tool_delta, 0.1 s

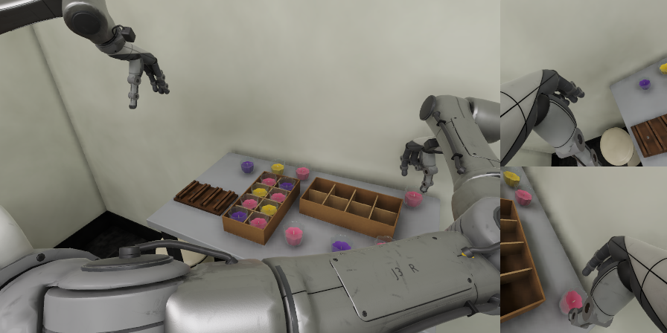R 396 451 637, -1 100 1, -13 -1 99, 38, tips 12 13 134, 16 88 136, 7 47 80, -11 44 71. L -274 225 751, 0 100 0, -33 0 -94, 104, tips 9 10 133, 25 -112 135, 6 -113 135, -11 -113 131. Base. Camera 1339, -3 52 85, 100 6 0

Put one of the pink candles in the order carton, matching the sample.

R490502512500499512500t500500500i500501500r500500500 L500500500500500500500 B500500500
